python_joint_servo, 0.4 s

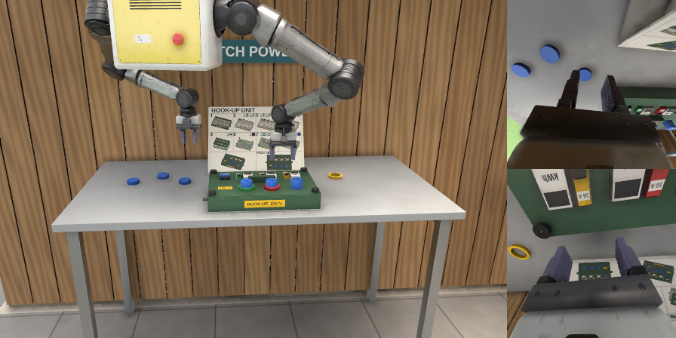R joints 10 63 -59 114 41 -66 35, 278 -338 119, 0 0 -100, -31 95 0, 72. L joints 61 24 -112 110 51 -71 -75, 320 58 158, 0 0 -100, 10 -100 0, 38. Torso joints 601. Base. Camera -1295 -496 614, 93 16 -33, 17 -98 0
right.servo_j([0.175, 1.091, -1.033, 1.998, 0.717, -1.146, 0.614])
right.gripper.move(0.072)
left.servo_j([1.060, 0.416, -1.961, 1.928, 0.887, -1.239, -1.315])
left.gripper.move(0.038)
torso.move(0.601)
base.move(0.000, 0.000, 0.000)

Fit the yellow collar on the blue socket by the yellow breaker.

right.servo_j([0.253, 1.123, -0.997, 1.680, 0.959, -0.994, 0.278])
